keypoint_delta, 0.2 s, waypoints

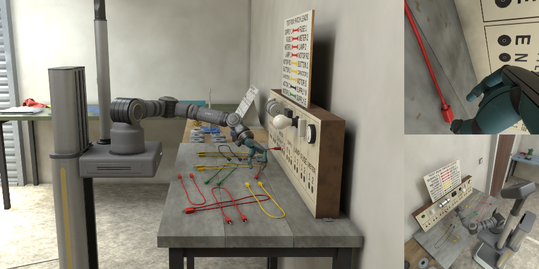R 215 457 1547, -14 80 -59, 97 0 -24, 20, tips 13 16 104, 13 61 106, 5 36 62. Base. Camera 499, 0 21 98, 100 0 0

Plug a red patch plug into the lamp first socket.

R503530505495469467485469469t500504500i499497500m500500500 B500500500
